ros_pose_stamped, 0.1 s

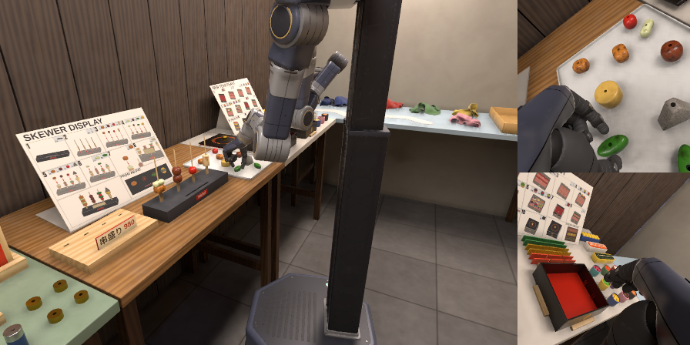R 41 -561 253, 15 -31 -94, 40 -85 34, 96, tips 15 -12 123, 21 106 124, 4 106 125, -13 107 122, -28 104 102. L 327 -187 29, -4 -9 -99, -95 33 0, 17, tips 15 -25 124, 15 -68 126, 7 -44 74, -10 -41 66, -21 -39 59. Base. Camera 40 967 497, 16 -91 -39, -99 -17 -1
right_pose: {position: {x: 0.0408, y: -0.5607, z: 0.2527}, orientation: {x: 0.962, y: 0.213, z: 0.038, w: 0.169}}
right_gripper: {position: 0.0960}
right_thumb: {thumb_x: 0.0150, thumb_y: -0.0120, thumb_z: 0.1231}
right_index: {index_x: 0.0211, index_y: 0.1057, index_z: 0.1242}
right_middle: {middle_x: 0.0040, middle_y: 0.1063, middle_z: 0.1253}
right_ring: {ring_x: -0.0125, ring_y: 0.1067, ring_z: 0.1216}
right_little: {little_x: -0.0281, little_y: 0.1044, little_z: 0.1022}
left_pose: {position: {x: 0.3271, y: -0.1870, z: 0.0286}, orientation: {x: 0.580, y: -0.813, z: 0.028, w: 0.042}}
left_gripper: {position: 0.0166}
left_thumb: {thumb_x: 0.0154, thumb_y: -0.0246, thumb_z: 0.1242}
left_index: {index_x: 0.0151, index_y: -0.0685, index_z: 0.1258}
left_middle: {middle_x: 0.0067, middle_y: -0.0440, middle_z: 0.0740}
left_ring: {ring_x: -0.0096, ring_y: -0.0406, ring_z: 0.0658}
left_little: {little_x: -0.0210, little_y: -0.0395, little_z: 0.0592}
base: {forward: 0.0000, left: 0.0000, turn_left: 0.000}

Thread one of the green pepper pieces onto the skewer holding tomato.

right_pose: {position: {x: 0.0407, y: -0.5604, z: 0.2529}, orientation: {x: 0.961, y: 0.213, z: 0.039, w: 0.170}}
right_thumb: {thumb_x: 0.0149, thumb_y: -0.0120, thumb_z: 0.1231}
left_pose: {position: {x: 0.3273, y: -0.1870, z: 0.0193}, orientation: {x: 0.580, y: -0.813, z: 0.029, w: 0.042}}
left_gripper: {position: 0.0108}
left_thumb: {thumb_x: 0.0149, thumb_y: -0.0285, thumb_z: 0.1242}
left_index: {index_x: 0.0152, index_y: -0.0625, index_z: 0.1257}
left_middle: {middle_x: 0.0066, middle_y: -0.0443, middle_z: 0.0731}
left_little: {little_x: -0.0207, little_y: -0.0394, little_z: 0.0593}
base: {forward: -0.0001, left: 0.0000, turn_left: 0.000}
